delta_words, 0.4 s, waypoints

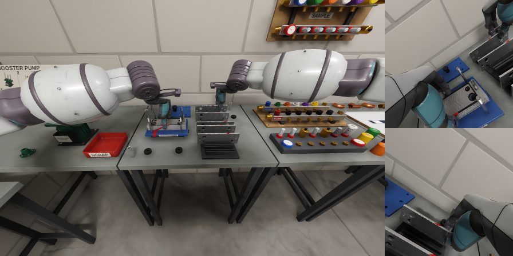R 152 334 643, 0 99 17, -2 -17 99, 0, tips 21 46 153, 30 66 154, 6 66 154. L -125 340 502, 0 100 1, 2 1 -100, 53, tips 21 -21 153, 30 -93 155, 6 -94 155. Base. Head -1 37. Camera 1230, 0 61 79, 100 0 0

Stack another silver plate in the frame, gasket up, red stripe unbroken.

R left 2 up 49 near 2 tipaway 0t501512496i499493497m501496498 L up 2 tipaway 0 open 1t500501500i500499500m500499500 B500500500 E500500
